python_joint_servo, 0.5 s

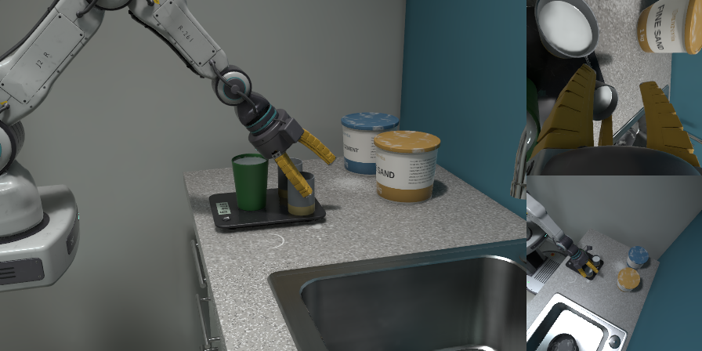R joints 0 37 105 0 90, 632 -1 85, 62 0 -79, 79 0 62, 74. Torso joints 528. Camera 330 -1017 477, 19 92 -34, 98 -21 -3
arm.servo_j([0.003, 0.647, 1.826, 0.006, 1.569])
arm.gripper.move(0.074)
torso.move(0.528)

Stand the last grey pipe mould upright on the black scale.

arm.servo_j([0.003, 0.518, 1.842, 0.119, 1.568])
arm.gripper.move(0.073)
